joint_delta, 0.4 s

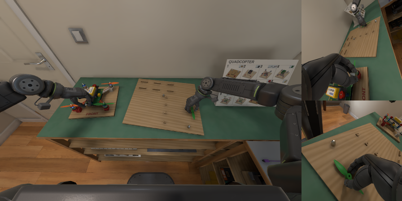R joints 91 48 -118 80 120 -62 -72, 498 -269 25, -11 -29 -95, -8 96 -28, 22, tips 13 22 104, 20 57 105, 5 56 104, -8 34 55, -17 33 50. L joints 112 88 -114 117 106 -54 -28, 433 320 172, 1 0 -100, -63 78 0, 9, tips 12 -29 104, 20 -49 105, 6 -52 105, -8 -36 47, -19 -35 42. Torso joints 759. Base. Head 0 50. Camera 130 1 565, 64 0 -77, 0 -100 0

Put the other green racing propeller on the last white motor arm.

R498499500498499501499490t500505500i500496500m500495501r500500499l500500500 L500499500500500499501491t501489497i499505498m500506498r500500500l500500500 B500500500
